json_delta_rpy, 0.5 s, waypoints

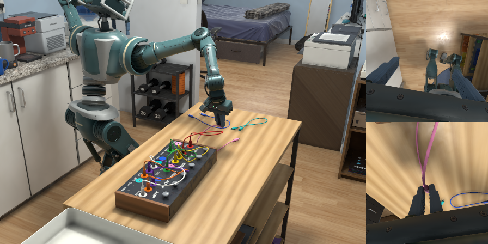R 83 -693 914, 28 3 -96, -14 99 -1, 11. L 331 251 1141, 0 0 -100, 0 -100 0, 110. Base. Camera -1189 -1627 1621, 68 61 -41, 67 -74 1

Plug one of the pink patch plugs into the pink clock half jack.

{"right": {"position": {"x": -74.4, "y": 23.5, "z": 31.1}, "rotation": {"roll": -3.4, "pitch": 19.0, "yaw": 30.8}, "grip": 0.00}, "left": {"position": {"x": 0.0, "y": 0.3, "z": 0.1}}}
